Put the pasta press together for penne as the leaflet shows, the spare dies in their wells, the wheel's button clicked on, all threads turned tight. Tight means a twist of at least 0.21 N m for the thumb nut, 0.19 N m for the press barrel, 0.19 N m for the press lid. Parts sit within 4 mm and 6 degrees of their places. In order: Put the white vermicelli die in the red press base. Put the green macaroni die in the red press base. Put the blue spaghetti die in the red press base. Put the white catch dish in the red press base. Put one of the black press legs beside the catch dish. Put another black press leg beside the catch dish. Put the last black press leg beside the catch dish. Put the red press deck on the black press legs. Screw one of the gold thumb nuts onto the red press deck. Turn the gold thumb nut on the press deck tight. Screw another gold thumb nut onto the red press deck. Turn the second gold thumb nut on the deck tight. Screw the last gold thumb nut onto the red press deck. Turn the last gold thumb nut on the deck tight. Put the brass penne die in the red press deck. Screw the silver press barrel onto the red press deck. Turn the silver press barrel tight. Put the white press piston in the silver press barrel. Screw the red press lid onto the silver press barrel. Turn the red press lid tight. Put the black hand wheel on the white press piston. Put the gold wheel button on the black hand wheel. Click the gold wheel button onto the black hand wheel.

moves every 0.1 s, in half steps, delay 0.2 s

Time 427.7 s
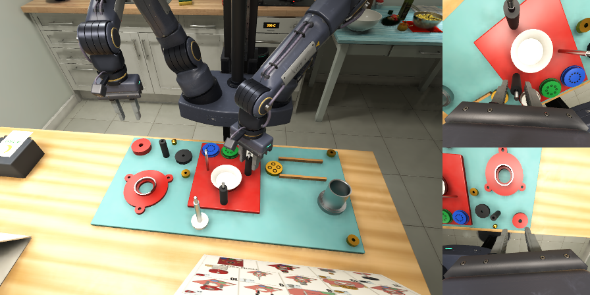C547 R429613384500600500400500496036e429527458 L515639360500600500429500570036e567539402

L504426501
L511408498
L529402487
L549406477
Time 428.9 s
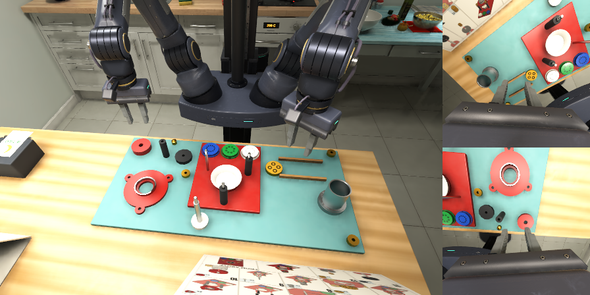C547 R438619383500600500400500496036e429527452 L548607343500600500429500570036e582535412

R529546499 L588518456
R512532500 L574518464
R502518502 L554516474
R500508502 L534510484
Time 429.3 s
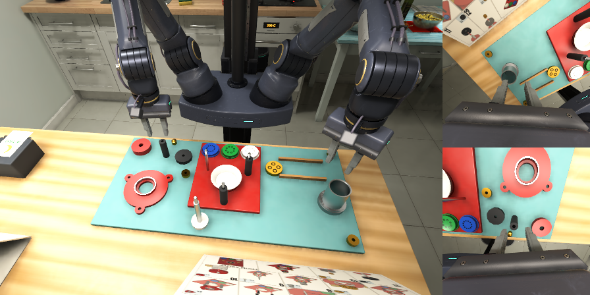C547 R447630382500600500400500496039e430529445 L568611332500600500429500571036e586539407

R500504502 L516504493
hold
hold
hold
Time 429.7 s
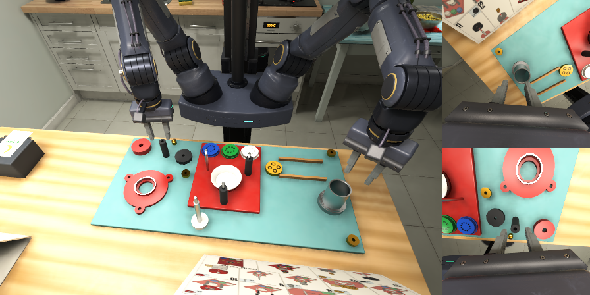C547 R447632382500600500400500496039e430529445 L574613329500600500429500571036e587541405

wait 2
L497498504
hold
L498498502
hold
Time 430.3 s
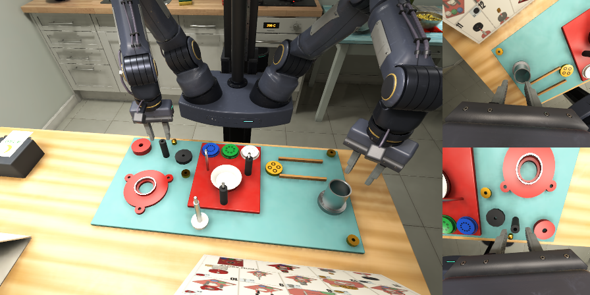C547 R447632382500600500400500496039e430529445 L574613329500600500429500570036e587541406

hold
R502506502
R504516501
R504532501
R502540502e493512472
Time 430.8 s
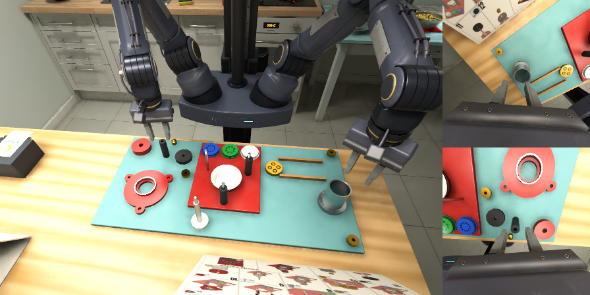C547 R448633382500600500400500496039e430529443 L574613329500600500429500570036e587541405

R500536502e492512476
R498524502
R500512502
R500506502
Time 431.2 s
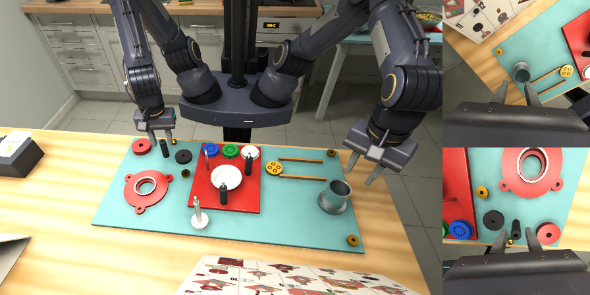C547 R448640382500600500400500496039e429531439 L574613329500600500429500570036e587541405

R500502502
hold
hold
R500498502500500502461
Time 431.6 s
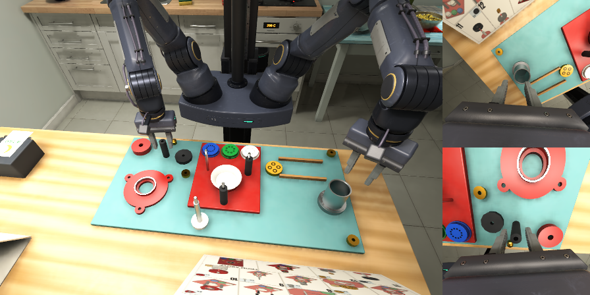C547 R448642382500600500400500496039e429531438 L574613329500600500429500570036e587541406

hold
hold
hold
hold
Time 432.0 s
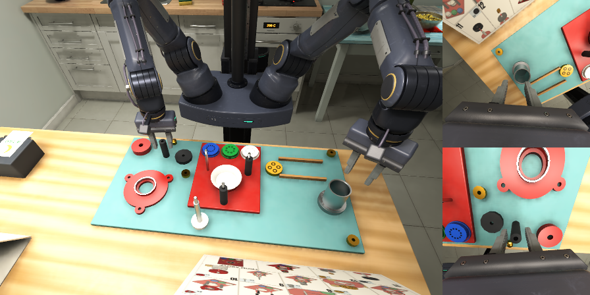C547 R448642382499600500400499496023e429531438 L574613329500600500429500570036e587541406

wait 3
R506486499500498500500
R513470496
R527454489498498500500
R540444481500496500500
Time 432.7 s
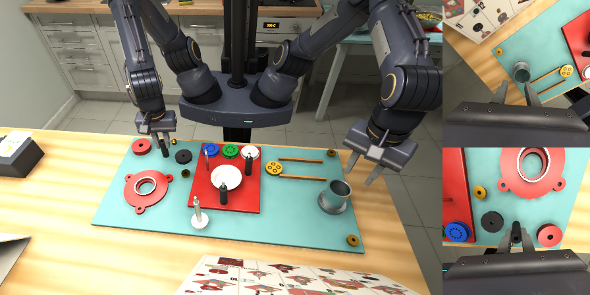C547 R449640382500600500400500495020e429531439 L574613329500600500429500570036e587541406

R556436472
R568436466500498500500
R574438466500498500500
R576440466500496498500
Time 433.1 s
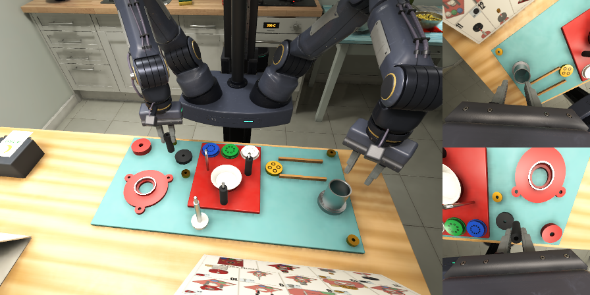C547 R458629377499600500400499493020e433530439 L574613329500600500429500570036e587541406

R578442464
R576448464498498500500
R570458467498496500500
R559470471
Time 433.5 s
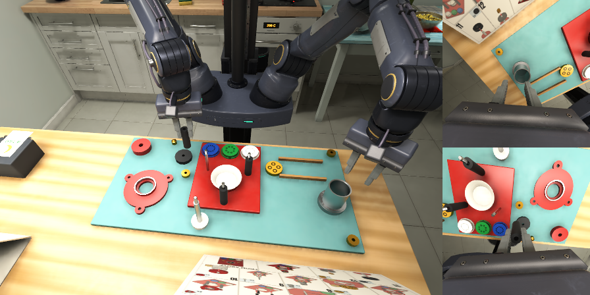C547 R474616369500600500400500492020e438530432 L574613329500600500429500570036e587541406

R536494483500498500500
R515512495500498500500
R502516500
R498510502
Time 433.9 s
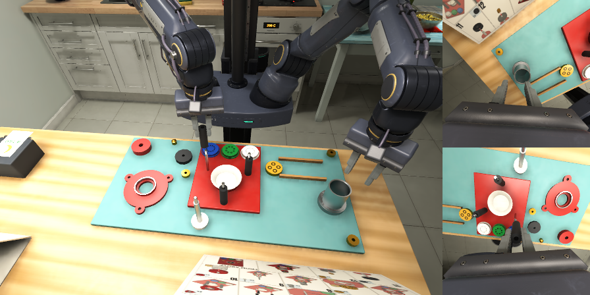C547 R485612364499600500401499489020e443532427 L574613329500600500429500570036e587541406

hold
hold
hold
hold
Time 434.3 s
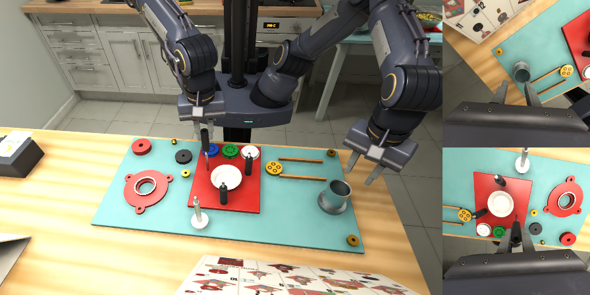C547 R485614364500600500401500489020e443532426 L574613329500600500429500570036e587541406

R497500504
R495502503
R497506504
R500510502
R500512502
R498508502
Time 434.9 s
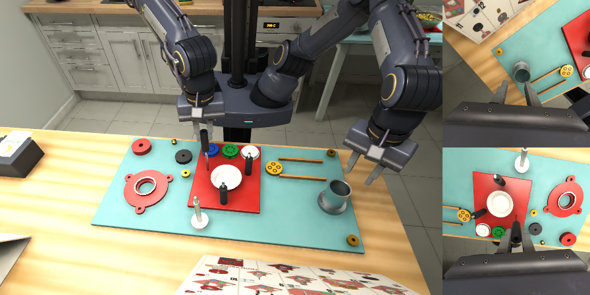C547 R484616364500600500401500489020e443532426 L574613329500600500429500570036e587541406

R498504502
R500500502
hold
hold
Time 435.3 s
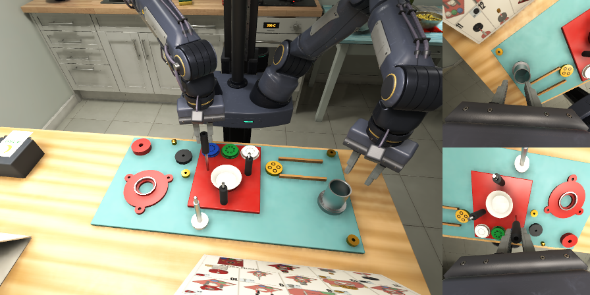C547 R484617364500600500401500489020e443533426 L574613329500600500429500570036e587541406

R500520502
R500542502
R497556504
R497558504
R500558502
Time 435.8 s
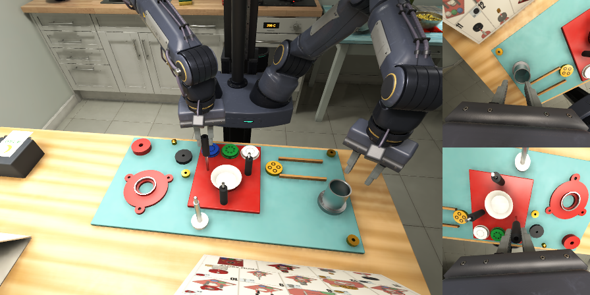C547 R484622364500600500401500489020e443533424 L574613329500600500429500570036e587541406

R500558502
R500546502
R498530502
R497516504
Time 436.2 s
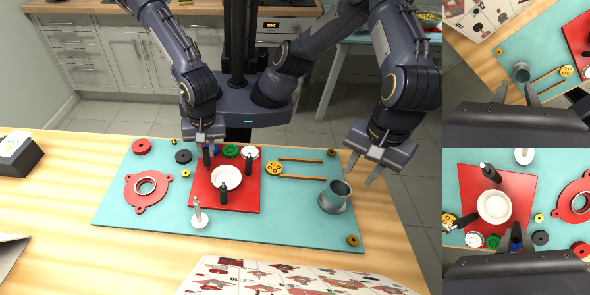C547 R484635364500600500401500489020e445537418 L574613329500600500429500570036e587541406

R497508504500500500516
R500502502
hold
hold
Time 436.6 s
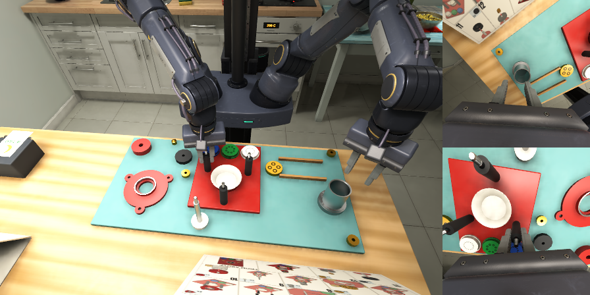C547 R484639364500600500401500489020e445538417 L574613329500600500429500570036e587541406

hold
hold
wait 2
R500478502
R500454502500498500500
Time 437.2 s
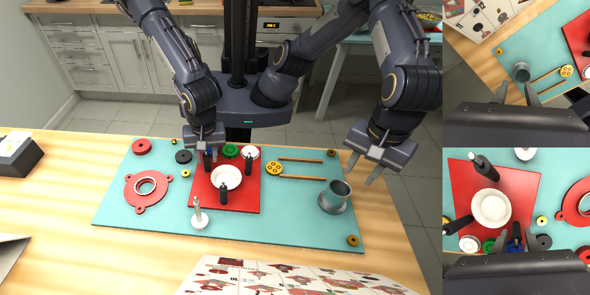C547 R484639364500600500401500489036e445538417 L574613329500600500429500570036e587541406

R500424502e484484528
R492410500
R461426490
R427460480500498500540
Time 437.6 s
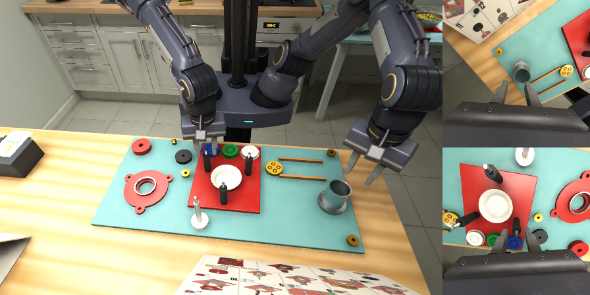C547 R484625364500600500401500488036e442534422 L574613329500600500429500570036e587541406

R403502473500498500540
R396528469500498500540
R398546470500500500536
R400552470500500500500
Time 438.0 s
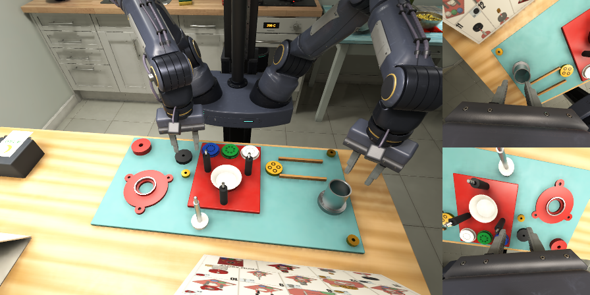C547 R466623358500600500401500487059e436535425 L574613329500600500429500570036e587541406

R403558473
R407558474498498500500
R419558478
R440548482
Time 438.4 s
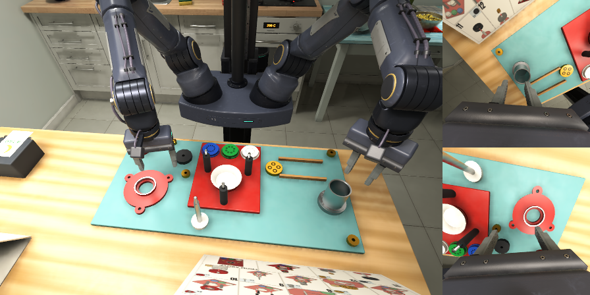C547 R446635352500600500401500486080e429541420 L574613329500600500429500570036e587541406

R465538491500498502500
R484530497
R498520500
R502510502
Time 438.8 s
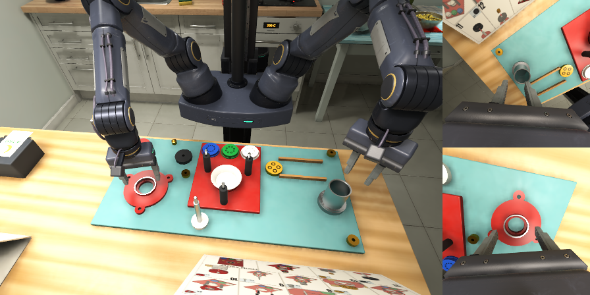C547 R437644349500600500401500485080e426545416 L574613329500600500429500570036e587541406

hold
hold
hold
hold
hold
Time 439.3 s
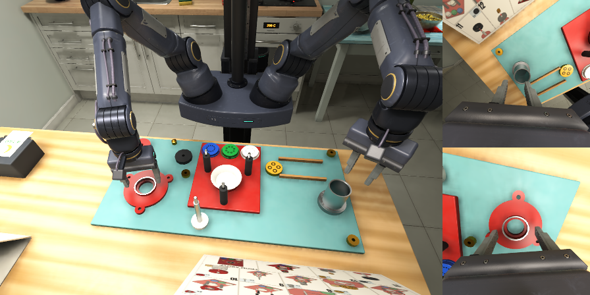C547 R437645349500600500401500485080e426546416 L574613329500600500429500570036e587541406

R500498500
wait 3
R502506502
R504516503
R504520503
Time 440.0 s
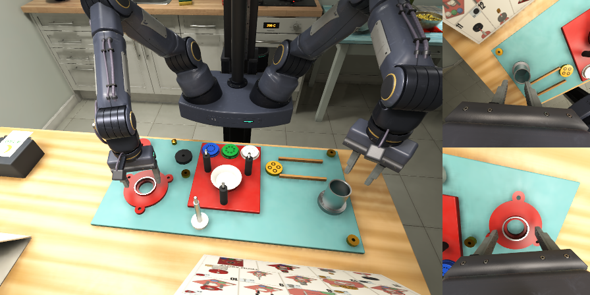C547 R438646349500600500401500485080e426546415 L574613329500600500429500570036e587541406

R502518502
R500512502
R500508502
hold
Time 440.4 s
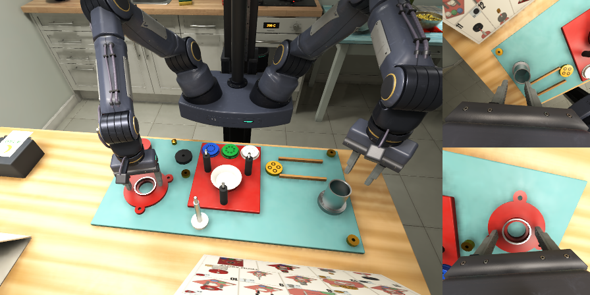C547 R438650349500600500401500485080e426547414 L574613329500600500429500570036e587541406

hold
R500498502500500500470
hold
hold
hold
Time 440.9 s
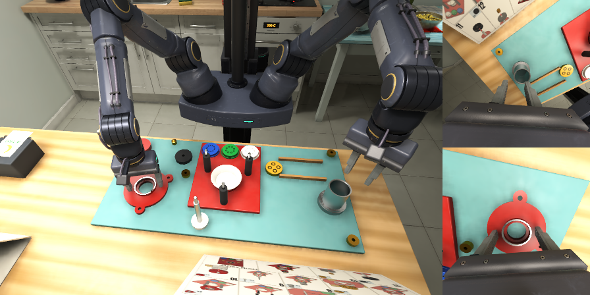C547 R438650349500600500401500485080e426548413 L574613329500600500429500570036e587541406

hold
hold
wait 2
R500484502
R502464502500502500500
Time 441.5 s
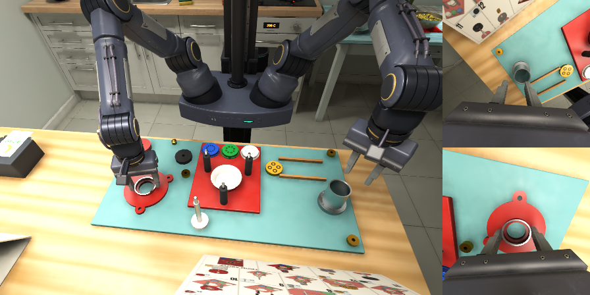C547 R438650349500600500401500485063e426548413 L574613329500600500429500570036e587541406

R506438501
R516420503500502500500
R538412503500502500500
R560416506500504500500
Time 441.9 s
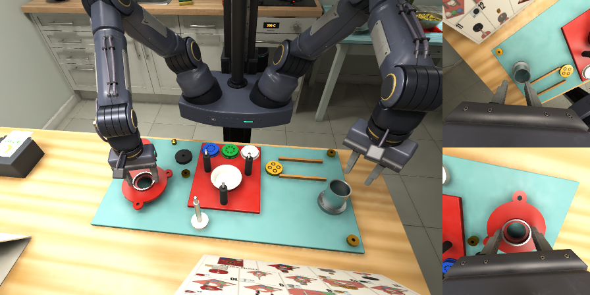C547 R439642349500600500401500486063e427545416 L574613329500600500429500570036e587541406

R580428507
R590440507
R598454507500502500500e529492496
R602462508
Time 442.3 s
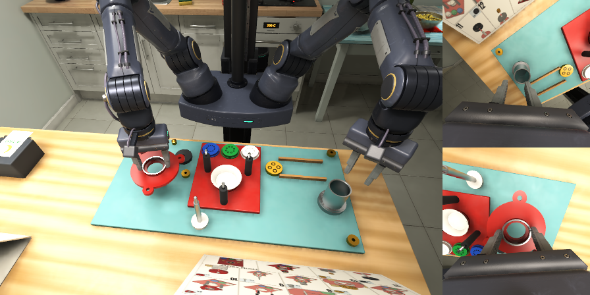C547 R455624350499600500401500488063e434538421 L574613329500600500429500570036e587541406

R606472509500504498500
R608478509
R610486509498502500500
R604492510498502500500
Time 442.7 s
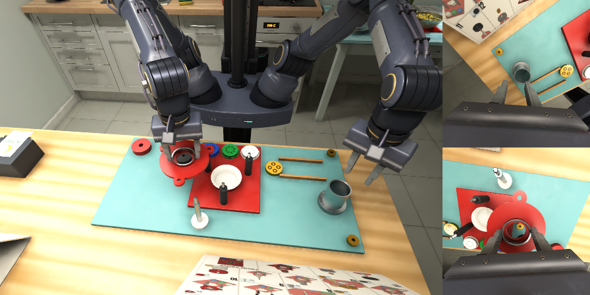C547 R477618351500600500400500491063e442537418 L574613329500600500429500570036e587541406

R594500508
R572506506500502500500
R544514505500502500500
R520518504500502498500
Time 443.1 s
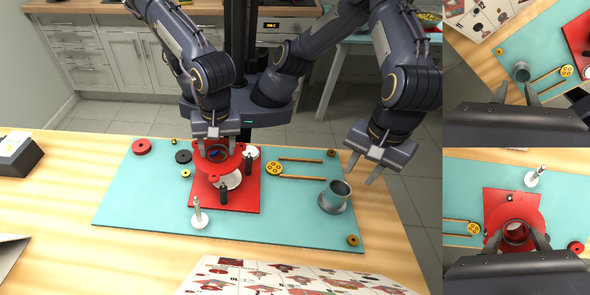C547 R496619353500600500400500492063e452538414 L574613329500600500429500570036e587541406

R501516504500502498500
R497508504
hold
hold
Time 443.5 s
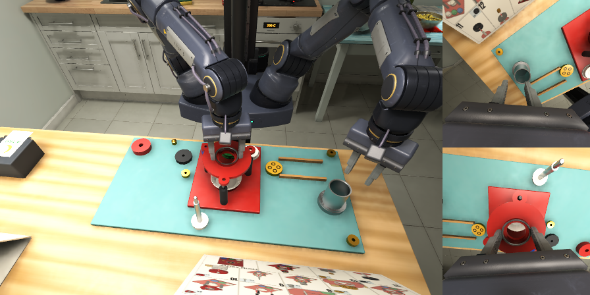C547 R499622353500600500400500493063e454539413 L574613329500600500429500570036e587541406

hold
hold
hold
R498496502
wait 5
R497498504
hold
R495500503
R497504504
R497508504
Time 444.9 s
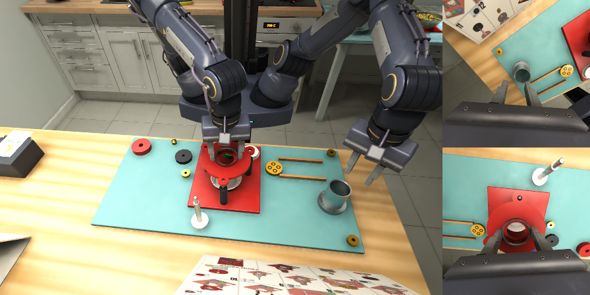C547 R499622353500600500400500493063e453539413 L574613329500600500429500570036e587541406

R498510502
R498510502
R500510502
R499508504
